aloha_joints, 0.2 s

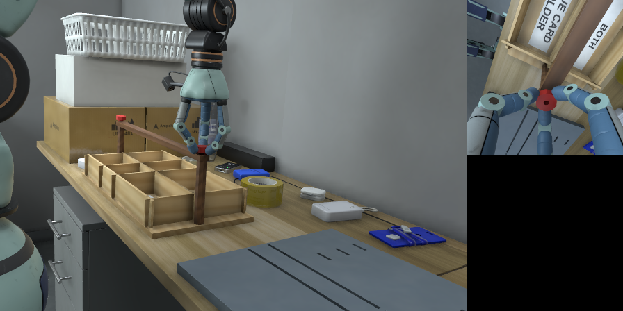R joints -11 4 123 -3 43 16, 348 69 169, 0 0 -100, 100 -6 0, 19, tips 0 -17 146, 17 9 146, -14 8 146. Torso joints 199. Base. Camera -61 -661 325, 54 82 -20, 84 -54 6
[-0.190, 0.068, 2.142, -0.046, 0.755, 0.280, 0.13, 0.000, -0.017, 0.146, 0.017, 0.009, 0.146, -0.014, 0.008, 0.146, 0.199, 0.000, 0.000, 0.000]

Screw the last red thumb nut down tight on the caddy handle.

[-0.191, 0.068, 2.139, -0.046, 0.758, 0.498, 0.03, 0.000, 0.007, 0.132, -0.014, -0.008, 0.123, 0.015, -0.007, 0.125, 0.199, 0.000, 0.000, 0.000]
